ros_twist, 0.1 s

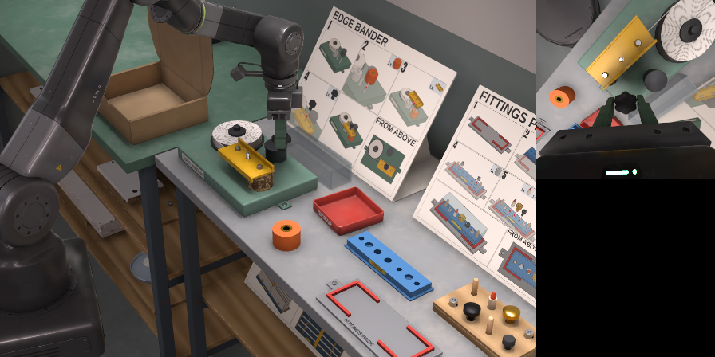R 603 267 131, 0 0 -100, 35 94 0, 40. Base. Camera 149 -1275 1095, 22 80 -55, 96 -28 -2

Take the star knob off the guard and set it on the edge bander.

twist: {linear: {x: 0.091, y: -0.026, z: -0.048}, angular: {x: 0.01, y: 0.02, z: -0.67}}
gripper: {position: 0.030}
cmd_vel: {linear: {x: 0.000, y: 0.000}, angular: {z: 0.00}}
